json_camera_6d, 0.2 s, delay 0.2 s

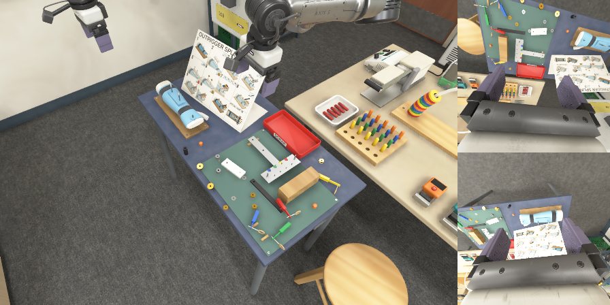R -398 -347 837, 1 60 80, -64 -62 46, 94. L 67 -188 697, -6 57 82, -59 -68 43, 94. Base. Camera 927, -1 -60 -80
{"right": {"position": [-0.398, -0.347, 0.837], "rotation": [-0.772, 0.513, -0.376, -0.636, -0.617, 0.464], "gripper": 0.094}, "left": {"position": [0.067, -0.188, 0.697], "rotation": [-0.806, 0.456, -0.378, -0.589, -0.681, 0.435], "gripper": 0.094}, "base": [0.000, 0.000, 0.000]}

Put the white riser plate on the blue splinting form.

{"right": {"position": [-0.398, -0.346, 0.837], "rotation": [-0.772, 0.513, -0.377, -0.636, -0.617, 0.464], "gripper": 0.094}, "left": {"position": [0.081, -0.150, 0.730], "rotation": [-0.876, 0.288, -0.386, -0.437, -0.814, 0.382], "gripper": 0.094}, "base": [0.000, 0.000, 0.000]}
